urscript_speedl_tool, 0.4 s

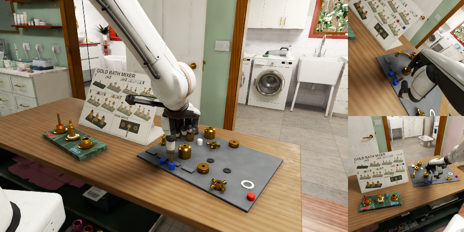R 5 369 666, 1 100 6, 16 -6 98, 19, tips 24 38 154, 24 95 156, 9 62 105, -14 57 93, -30 56 85. Base. Camera 464, 1 36 93, 100 -2 0

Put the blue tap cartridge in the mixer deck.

speedl(in_tool([0.001, 0.000, 0.012, 0.00, 0.00, 0.00]), a=5)
rq_move(234)
set_thumb([0.000, 0.015, 0.000])
set_index([0.001, -0.013, 0.000])
set_middle([0.000, 0.000, 0.000])
set_ring([0.000, 0.000, 0.000])
set_little([0.000, 0.000, 0.000])
set_base([0.000, 0.000, 0.000])
